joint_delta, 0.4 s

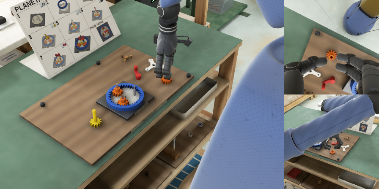R joints 123 43 -125 130 -66 11 54, 585 -221 57, 0 1 -100, -48 87 1, 23, tips 0 -23 158, 15 22 160, -15 22 160. Torso joints 616. Camera -186 630 927, 55 -52 -65, -69 -72 -2

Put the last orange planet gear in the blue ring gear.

R498502496500498493487499t500500500i500500500m500500500
